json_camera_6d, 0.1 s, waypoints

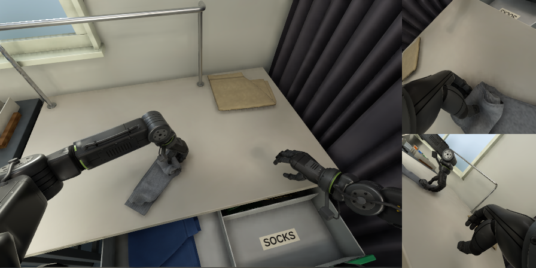R 250 106 568, -29 24 93, -55 -84 4, 34, tips 13 16 104, 17 63 106, 3 63 105, -10 63 102, -23 64 92. L -94 98 673, -31 67 67, -86 9 -50, 17, tips 12 -20 105, 18 -50 106, 3 -48 106, -11 -47 103, -23 -51 92. Base. Head 0 53. Camera 1392, 0 -60 -80
{"right": {"position": [0.250, 0.106, 0.568], "rotation": [-0.783, 0.495, -0.376, -0.548, -0.836, 0.040], "gripper": 0.034, "thumb": [0.013, 0.016, 0.104], "index": [0.017, 0.063, 0.106], "middle": [0.003, 0.063, 0.105], "ring": [-0.010, 0.063, 0.102], "little": [-0.023, 0.064, 0.092]}, "left": {"position": [-0.094, 0.098, 0.673], "rotation": [0.396, 0.734, -0.551, -0.863, 0.094, -0.496], "gripper": 0.017, "thumb": [0.012, -0.020, 0.105], "index": [0.018, -0.050, 0.106], "middle": [0.003, -0.048, 0.106], "ring": [-0.011, -0.047, 0.103], "little": [-0.023, -0.051, 0.092]}, "base": [0.000, 0.000, 0.000], "head": [-0.001, 0.921]}

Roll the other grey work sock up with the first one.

{"right": {"position": [0.250, 0.106, 0.569], "rotation": [-0.784, 0.497, -0.371, -0.549, -0.834, 0.043], "gripper": 0.034, "thumb": [0.013, 0.016, 0.105], "index": [0.017, 0.063, 0.106], "middle": [0.003, 0.063, 0.106], "ring": [-0.010, 0.063, 0.102], "little": [-0.023, 0.064, 0.092]}, "left": {"position": [-0.097, 0.100, 0.673], "rotation": [0.397, 0.732, -0.554, -0.865, 0.097, -0.492], "gripper": 0.001, "thumb": [0.012, -0.024, 0.104], "index": [0.018, -0.045, 0.106], "middle": [0.003, -0.044, 0.106], "ring": [-0.011, -0.042, 0.102], "little": [-0.023, -0.047, 0.092]}, "base": [0.000, 0.000, 0.000], "head": [-0.001, 0.921]}
